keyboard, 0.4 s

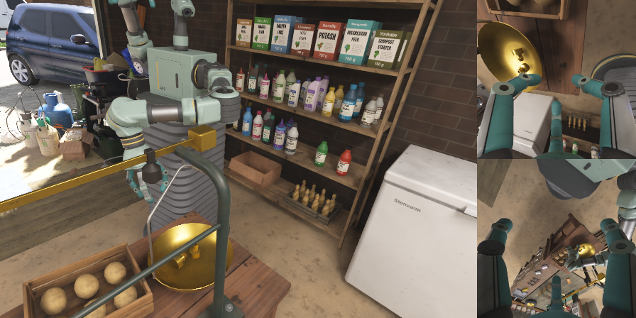R -371 -34 996, 0 100 0, 84 0 -54, 142, tips 0 -82 147, 71 41 147, -71 41 147. L -225 468 635, 26 96 -13, -92 29 27, 56, tips 0 36 146, 31 -18 147, -31 -18 147. Camera 656, 4 46 88, 100 -8 0

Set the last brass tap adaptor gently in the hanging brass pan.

esc
